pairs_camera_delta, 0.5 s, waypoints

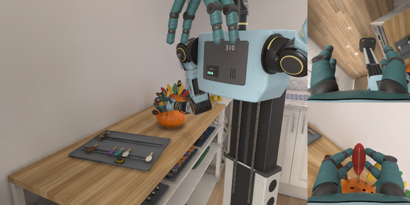R 22 2 1566, -88 -12 46, 33 -85 40, 23, tips 19 -19 130, 19 20 130, -19 20 131, -19 -20 130. L 85 -123 441, 1 97 25, -53 -21 82, 112, tips 19 66 131, 19 -66 131, -19 -66 131, -19 66 131. Base. Camera 587, -1 -97 -25

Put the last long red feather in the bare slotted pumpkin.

R: position x=+5 y=+9 z=+12 rotation rx=-0.1 ry=+0.2 rz=+0.0 grip=-15 thumb thumb_x=+0 thumb_y=+18 thumb_z=-7 index index_x=+0 index_y=-31 index_z=-16 middle middle_x=+0 middle_y=-31 middle_z=-16 ring ring_x=+0 ring_y=+30 ring_z=-14 | L: position x=+0 y=+0 z=+0 rotation rx=+0.0 ry=+0.0 rz=+0.0 | base forward=+0 left=+0 turn_left=+0.0
